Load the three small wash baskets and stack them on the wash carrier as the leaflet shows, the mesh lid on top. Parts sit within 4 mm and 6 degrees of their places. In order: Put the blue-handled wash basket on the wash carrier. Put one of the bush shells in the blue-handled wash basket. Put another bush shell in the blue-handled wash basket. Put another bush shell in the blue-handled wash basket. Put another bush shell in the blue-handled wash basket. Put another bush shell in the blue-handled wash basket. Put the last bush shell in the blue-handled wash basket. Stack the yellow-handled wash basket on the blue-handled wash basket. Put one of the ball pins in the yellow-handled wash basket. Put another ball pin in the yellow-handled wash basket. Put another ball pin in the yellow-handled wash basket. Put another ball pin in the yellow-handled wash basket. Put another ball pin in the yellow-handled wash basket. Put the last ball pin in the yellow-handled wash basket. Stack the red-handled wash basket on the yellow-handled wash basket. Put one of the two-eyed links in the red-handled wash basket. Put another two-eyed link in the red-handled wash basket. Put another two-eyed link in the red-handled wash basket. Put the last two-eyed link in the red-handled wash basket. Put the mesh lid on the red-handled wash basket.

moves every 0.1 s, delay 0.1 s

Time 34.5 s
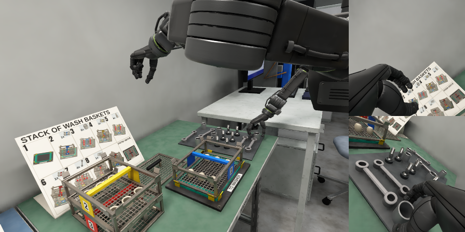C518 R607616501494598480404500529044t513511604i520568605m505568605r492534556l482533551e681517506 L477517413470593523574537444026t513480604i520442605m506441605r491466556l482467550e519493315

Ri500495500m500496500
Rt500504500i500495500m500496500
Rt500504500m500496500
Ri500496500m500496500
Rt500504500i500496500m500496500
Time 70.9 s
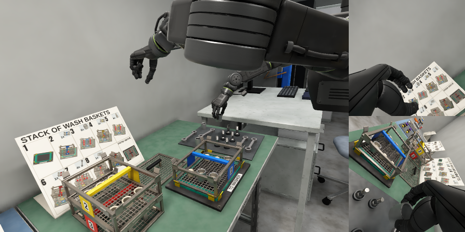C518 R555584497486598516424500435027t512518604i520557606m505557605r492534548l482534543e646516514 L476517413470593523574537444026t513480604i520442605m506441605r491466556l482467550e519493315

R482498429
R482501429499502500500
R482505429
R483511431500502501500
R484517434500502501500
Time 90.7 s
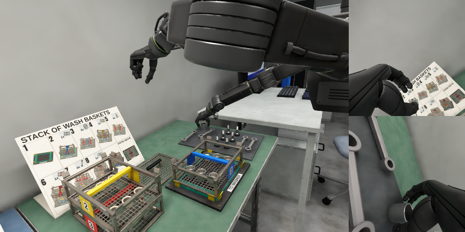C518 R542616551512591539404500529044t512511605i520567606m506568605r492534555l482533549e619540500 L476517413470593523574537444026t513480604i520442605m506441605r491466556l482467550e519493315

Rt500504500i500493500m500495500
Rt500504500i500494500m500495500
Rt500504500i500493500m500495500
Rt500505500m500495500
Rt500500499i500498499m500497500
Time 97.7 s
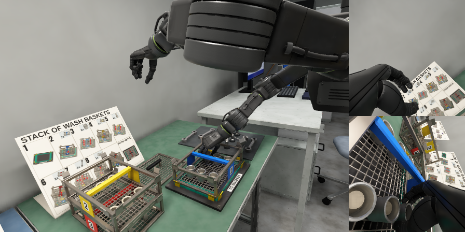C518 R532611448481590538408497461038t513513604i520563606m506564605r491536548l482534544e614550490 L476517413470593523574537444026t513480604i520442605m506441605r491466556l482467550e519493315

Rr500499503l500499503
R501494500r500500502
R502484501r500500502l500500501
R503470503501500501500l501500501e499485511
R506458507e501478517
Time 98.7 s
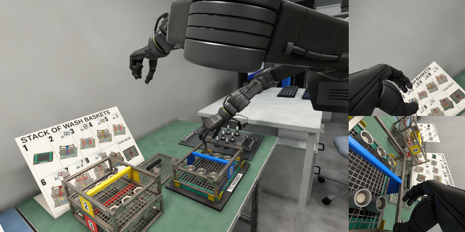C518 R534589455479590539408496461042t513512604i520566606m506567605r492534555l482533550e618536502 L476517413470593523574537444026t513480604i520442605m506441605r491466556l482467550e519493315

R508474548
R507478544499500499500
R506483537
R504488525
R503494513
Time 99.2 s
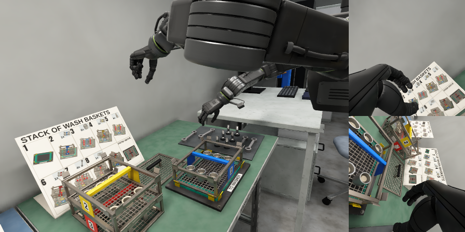C518 R536579473480590538408496461042t512512604i520566606m506567605r492534556l482533550e627527509 L476517413470593523574537444026t513480604i520442605m506441605r491466556l482467550e519493315

R502497505
hold
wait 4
R502500499
hold
hold
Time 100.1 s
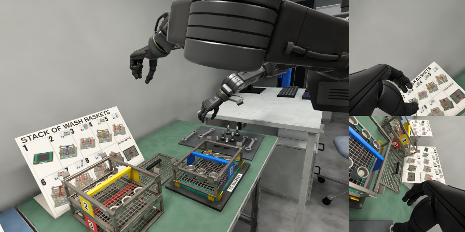C518 R537578475480590538408497461042t512512604i520566606m506567605r492534556l482533550e628526509 L476517413470593523574537444026t513480604i520442605m506441605r491466556l482467550e519493315

R501500500
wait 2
R504491506499502501500 L497508496499499499500t500501500i500499500m500499500
R508482514497505501500 L492517492498499498500
R513470524495510502500 L485530486496498496500
R516462530492514503500 L481538482494498495500
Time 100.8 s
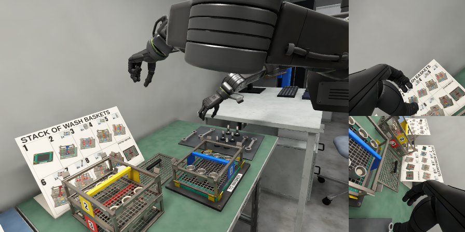C518 R538575478481591537407495464042t512512604i520566606m506567605r492534556l482533550e630525510 L475521412471593521575536444027t513481604i520441605m506440605r491466556l482467550e519494315

R518458534491517504500e529478509 L477545479493497493500
R518457535490519505500 L475549477492497492500
R517458534490519506500 L473551476491496490500
R517460533491519506500 L473551476490496490500
R516461532491519507500 L472551476490496490500e493503513
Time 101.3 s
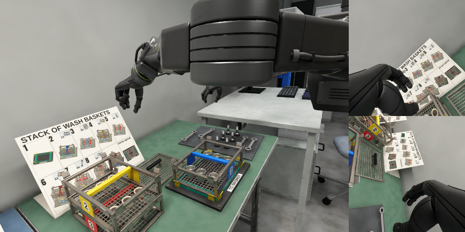C518 R545557493483594528401485492042t512512604i520566606m506567605r492534556l482533550e644516514 L463543401484598508581518445028t513481604i520441605m506440605r491466556l482467550e519499314

R516462531492520507500 L473551476490496490500e492503515
R516462530492520508500 L473550476491496490500
R516462530493520508500 L473550476491496490500
R517462530493520509500 L474548477493496492500
R517462530494519510500 L477544479494497493500
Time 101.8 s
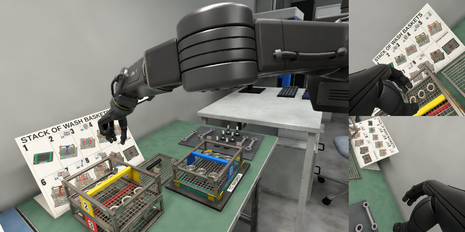C518 R550542505480595523405476520042t512512604i520566606m506567605r492534556l482533550e652512514 L453563392498600496585500448028t513481604i520441605m506440605r491466556l482467550e516501319

R518460532494519510500e519487498 L481536483495498495500
R519459533495519510500e519485498 L486527487
R519458534496518509500e516486498 L492515492498499499500
R518460532497517509500 L498507496
R515465527498513507500
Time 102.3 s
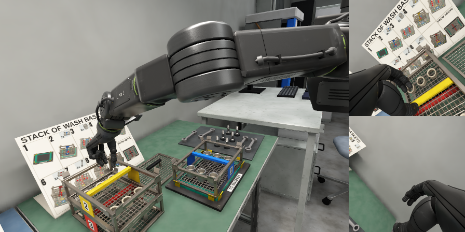C518 R558524520472594521420465548042t512512604i520566606m506567605r492534556l482533550e662506513 L446576385505599491586491450028t513481604i520441605m506440605r491466556l482467550e513505325

R512472521499510505500
R508483512 L501499500
hold
R502498501
hold
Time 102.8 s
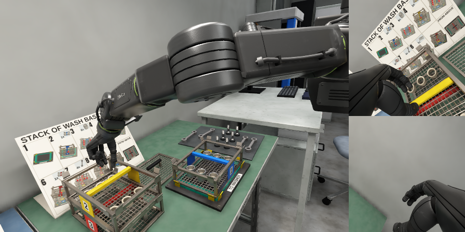C518 R560517526470593523426463556042t512512604i520566606m506567605r492534556l482533550e664505513 L446576385504599491586492451028t513481604i520441605m506440605r491466556l482467550e513505325

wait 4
L502498500
hold
hold
hold
L500509499
L500520500
L499530500
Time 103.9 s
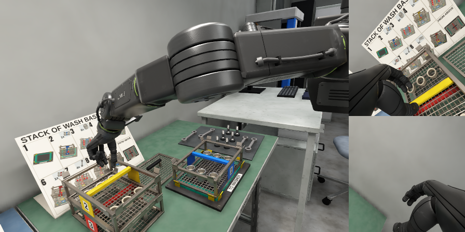C518 R560517525470593523426463556042t512512604i520566606m506567605r492534556l482533550e664505513 L446578386504599491586491451028t513481604i520441605m506440605r491466556l482467550e513506326

L499534500
L500534499
L501532499500500500500e496510515
L502528499e497510513
L502523500
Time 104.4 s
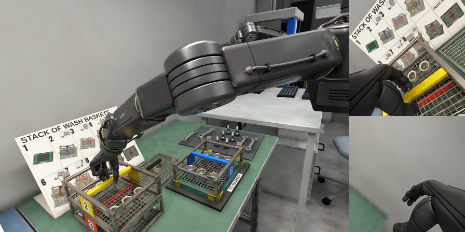C518 R560517525470593523426463556042t512512604i520566606m506567605r492534556l482533550e664505513 L446592386505599491586491450028t513481604i520441605m506440605r491466556l482467550e511511331

L502516499
hold
hold
hold
Lt500498500i500503500m500503500
Lt500495500i500505500m500505500
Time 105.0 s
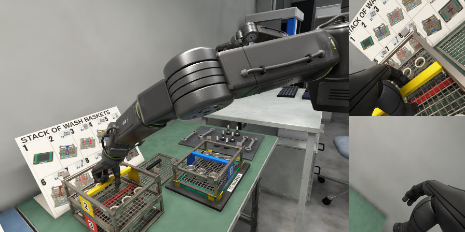C518 R560517526470593523426463556042t512512604i520566606m506567605r492534556l482533550e664505513 L446596386504599490586491450027t513481604i520441605m506441605r491466556l482467550e511513332

Li500505500
Lt500496500i500505500m500505500
Lt500497500i500505500m500505500
Lt500497500i500505500m500505500
Lt500497500i500506500m500505500
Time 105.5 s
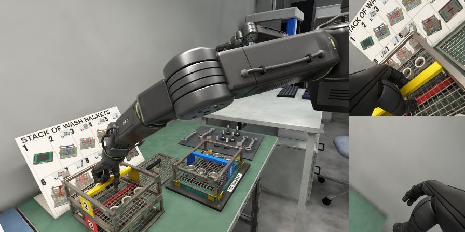C518 R560517526470593523426463556042t512512604i520566606m506567605r492534556l482533550e664505513 L446596386504599490586491450015t513475604i520448605m506448605r491466556l482467550e511513332

Lt500496500i500506500m500505500
Lt500496500i500506500m500505500
Lt500496500i500506500m500506500
Lt500496500m500505500
Lt500496500i499502499
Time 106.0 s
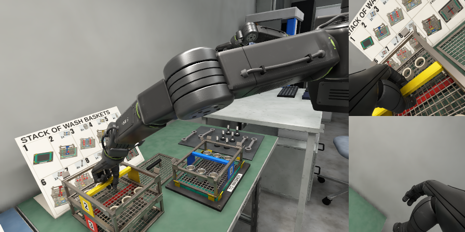C518 R560517526470593523426463556042t512512604i520566606m506567605r492534556l482533550e664505513 L446596386504599490586491451001t513469604i521455606m506456606r491466556l482467550e511513332

Lt500496500
L502500499t500496500
Lt500493498i499505499m499504498
Lt503477488i496513494m498512492r500500498l500500498
L501498499t506464476i494521489m497519487
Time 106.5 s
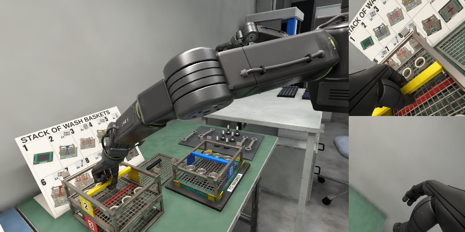C518 R560517526470593523426463556042t512512604i520566606m506567605r492534556l482533550e664505513 L446596386504599490586491450000t513465604i519456606m505460604r491466555l482467550e511513332

L501488499t507461471i494525485m497519486r500500498
L501474499t506463473r500500498l501500498
L502458501501502500500m498513490r500500498
L506447502500505500500i493522487r500500498l501499498
L513443506500509500500i493522487r500500498l500500498
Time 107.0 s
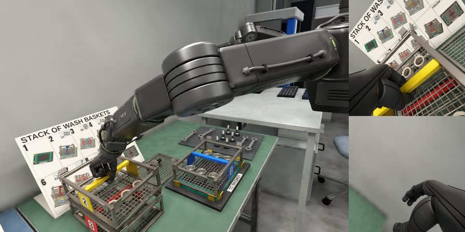C518 R560517525470593523426463555042t512512604i520566606m506567605r492534556l482533550e664505513 L446587386505599490585491449000t514462602i520458605m505465601r491465552l483467547e512509328

L521448510500513500500r500500498l500500498
L531458516500517500500e505486487
L540469521500521499500t505466475r500500498l500499498e504488490
L546478524500523499500e504491491
L548484525500524499500e502496495
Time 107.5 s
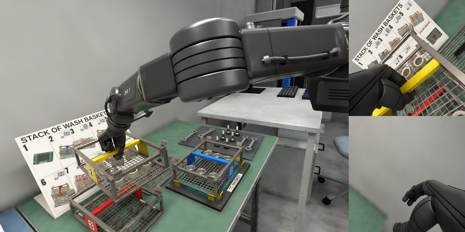C518 R560517525470593523426463556042t512512604i520566606m506567605r492534556l482533550e664504513 L458572392502599489571490430000t514462602i520458605m504465601r492465549l482466544e515503321

L548490524500525499500t504466475r500499498l500499499e501498498
R503499500 L547494524500525499500e500499500
L546497522501525499500e499498503
L545499522501524499500
L544501521501525499500
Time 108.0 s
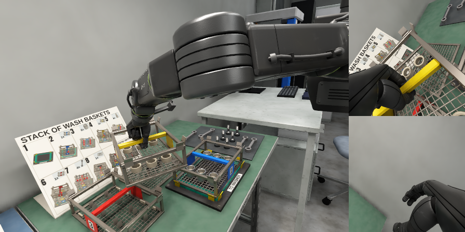C518 R560517526470593523426463556042t512512604i520566606m506567605r492534556l482533550e664505513 L476571402499599488542490410000t514462602i520458605m504465601r492464548l482465543e515503320

L544501521501525499500
L544502520501525499500
L545502520501524500500
L545503519501524500500
L546504519501525500500
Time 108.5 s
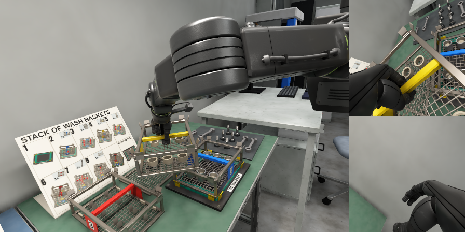C518 R560517526470593523426463556042t512512604i520566606m506567605r492534556l482533550e664505513 L493573411495599490508490401000t514462602i520458605m504465601r492464548l482465543e514504323

L547504519501525500500
L548505520501525500500t504466476r500499499e492502521
L550505521501524500500e492501524
L552506521501524500500e492502528
L553506521501523500500e492502532
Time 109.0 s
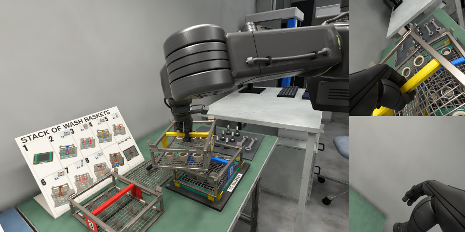C518 R560517526470593523426463556042t512512604i520566606m506567605r492534556l482533550e664504513 L513577420492599493473491404000t514462602i520458605m504465601r492464547l482465543e511505331

L553506521501522500500
L546505518500517500500
L537503515501513500500
L523501509t503467477
hold
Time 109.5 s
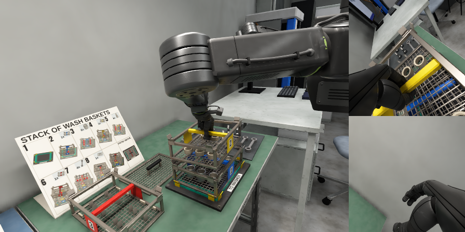C518 R560517526470593523426463556042t512512604i520566606m506567605r492534556l482533550e664505513 L529580427490599495452491413000t514462602i520458605m504465601r492464547l482465543e509506341

hold
hold
hold
hold
L500499498501501501500
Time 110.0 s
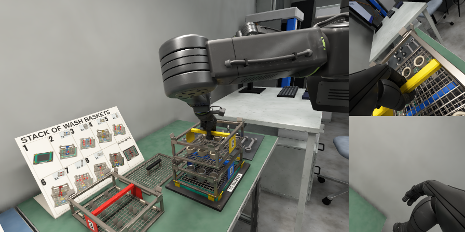C518 R560517526470593523426463556042t512512604i520566606m506567605r492534556l482533550e664505513 L531580428490599496451491413000t514462602i520458605m504465601r492464547l482465543e509507343

L500502498501502502500
L499508497502502503500
L500512497
L500516498
L501518499
